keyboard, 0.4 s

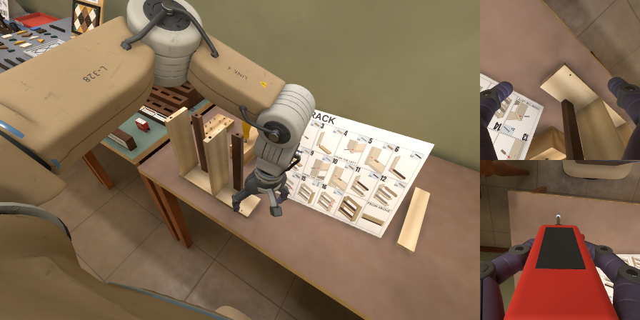R 381 324 56, 0 100 0, -86 0 51, 34, tips 0 -27 145, 0 24 146. L 47 518 315, -7 99 11, -97 -5 -23, 100, tips 0 58 146, 0 -58 146. Base. Camera 676, 0 74 67, 100 0 0

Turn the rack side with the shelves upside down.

R> x15 L> a2 f50 w40 i4 q23 j1 x1
